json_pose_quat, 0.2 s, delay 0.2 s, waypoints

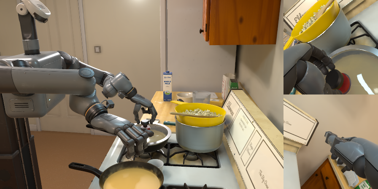R 504 -468 1164, 31 -26 -91, 71 -58 41, 0, tips 66 95 79, 27 81 104, 6 85 110, -16 79 105. L 525 45 1056, 1 0 -100, -100 -7 -1, 44, tips 17 -16 124, 26 -77 125, 6 -77 125, -13 -40 67. Base. Camera 568 -1065 1507, -5 96 -28, 100 4 -3
{"right": {"position": [0.504, -0.468, 1.164], "rotation": [0.190, 0.884, 0.418, 0.088], "gripper": 0.000, "thumb": [0.066, 0.095, 0.079], "index": [0.027, 0.081, 0.104], "middle": [0.006, 0.085, 0.110], "ring": [-0.016, 0.079, 0.105]}, "left": {"position": [0.525, 0.045, 1.056], "rotation": [0.005, -0.732, 0.681, -0.002], "gripper": 0.044, "thumb": [0.017, -0.016, 0.124], "index": [0.026, -0.077, 0.125], "middle": [0.006, -0.077, 0.125], "ring": [-0.013, -0.040, 0.067]}, "base": [0.000, 0.000, 0.000]}

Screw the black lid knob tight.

{"right": {"position": [0.504, -0.468, 1.165]}, "left": {"rotation": [0.004, -0.728, 0.685, -0.001], "gripper": 0.033, "thumb": [0.017, -0.022, 0.124], "index": [0.026, -0.072, 0.125], "middle": [0.006, -0.070, 0.125], "ring": [-0.013, -0.041, 0.066]}, "base": [-0.001, 0.000, 0.000]}
